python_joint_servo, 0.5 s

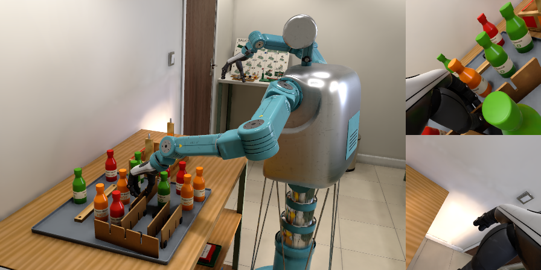R joints 127 57 -102 115 80 -77 60, 493 -244 323, 0 0 -100, 100 0 0, 96, tips 15 -12 123, 21 106 124, 4 106 125. L joints 116 109 -129 108 55 -37 35, 368 568 65, 6 1 -100, -95 -31 -6, 8, tips 15 -35 124, 21 -59 125, 4 -58 126. Torso joints 344. Base. Camera -379 1369 664, 51 -79 -33, -83 -55 4
right.servo_j([2.217, 0.994, -1.773, 2.009, 1.398, -1.338, 1.041])
right.gripper.move(0.096)
right.move_thumb(0.015, -0.012, 0.123)
right.move_index(0.021, 0.106, 0.124)
right.move_middle(0.004, 0.106, 0.125)
left.servo_j([2.019, 1.911, -2.252, 1.887, 0.954, -0.640, 0.603])
left.gripper.move(0.008)
left.move_thumb(0.015, -0.035, 0.124)
left.move_index(0.021, -0.059, 0.125)
left.move_middle(0.004, -0.058, 0.126)
torso.move(0.344)
base.move(0.000, 0.000, 0.000)

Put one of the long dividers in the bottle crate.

left.servo_j([2.018, 1.911, -2.253, 1.887, 0.952, -0.640, 0.605])
left.gripper.move(0.000)
left.move_thumb(0.015, -0.040, 0.124)
left.move_index(0.021, -0.054, 0.124)
left.move_middle(0.004, -0.051, 0.124)
